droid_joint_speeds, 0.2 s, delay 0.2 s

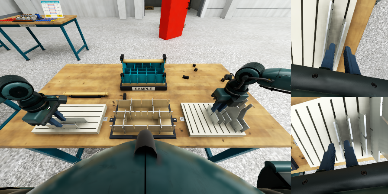R joints 110 72 -123 113 -90 75 -141, 396 -353 99, 0 0 -100, 0 -100 0, 20. L joints 74 89 -84 125 84 -82 -54, 327 380 98, 0 0 -100, -100 0 0, 20. Torso joints 441. Base. Head 0 48. Camera 108 0 507, 67 0 -74, 0 -100 0

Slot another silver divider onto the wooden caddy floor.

[-0.16, -0.04, -0.04, -0.05, -0.10, -0.18, -0.01, 0.82, 0.00, 0.00, 0.00, 0.00, 0.00, 0.00, 0.00, 0.81, 0.000, 0.000, 0.000, 0.00, 0.00, 0.00]
